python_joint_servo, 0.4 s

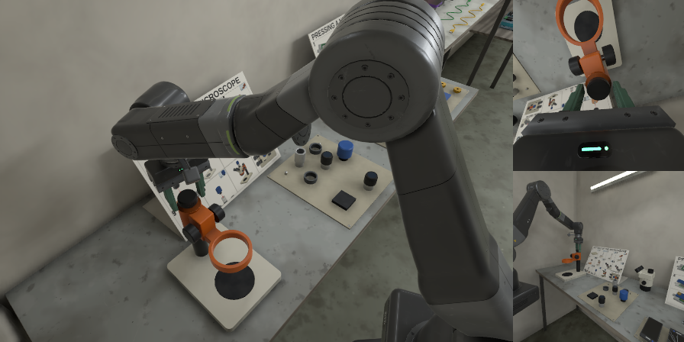R joints 4 41 69 0 70 -149, 621 -109 1012, 0 0 -100, 57 82 0, 54. Torso joints 472. Base. Camera 312 274 1564, 25 -65 -72, -94 -33 -3
arm.servo_j([0.077, 0.722, 1.205, -0.001, 1.216, -2.606])
arm.gripper.move(0.054)
torso.move(0.472)
base.move(0.000, 0.000, 0.000)

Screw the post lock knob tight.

arm.servo_j([0.077, 0.722, 1.203, -0.001, 1.219, -2.702])
arm.gripper.move(0.014)
